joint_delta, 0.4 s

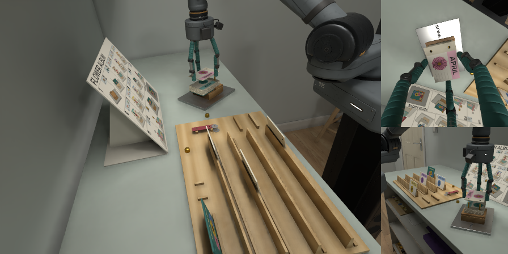R joints -19 78 44 72 -21 76 -147, 443 -329 105, 0 1 -100, -92 40 0, 87. Torso joints 750. Camera 606 514 461, -9 -81 -58, -98 17 -9

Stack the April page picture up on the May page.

R493508505505506485507489
